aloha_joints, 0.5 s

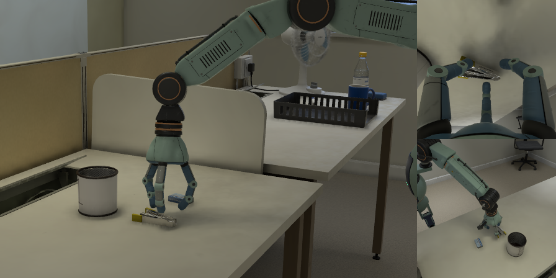R joints -30 67 55 9 51 -139, 536 383 35, -6 18 -98, -95 29 11, 56, tips 0 -36 147, 31 18 146, -31 18 147. Torso joints 291. Camera -117 1604 511, 40 -89 -23, -91 -42 2
[-0.527, 1.166, 0.957, 0.163, 0.889, -2.418, 0.39, 0.000, -0.036, 0.147, 0.031, 0.018, 0.146, -0.031, 0.018, 0.147, 0.291]

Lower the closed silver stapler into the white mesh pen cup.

[-0.605, 1.126, 1.014, -0.172, 0.731, -2.161, 0.54, 0.000, -0.046, 0.147, 0.040, 0.023, 0.147, -0.041, 0.024, 0.147, 0.291]
